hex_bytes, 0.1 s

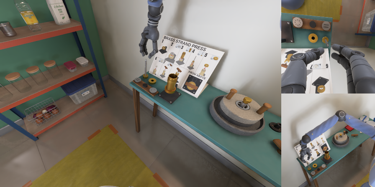R 45 375 755, -13 99 4, -70 -12 70, 22, tips 0 -24 176, 15 21 178, -15 21 178. Camera 569, -1 71 71, 100 1 0

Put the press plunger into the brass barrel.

8017FC873800800800D93800800800800800800800800800
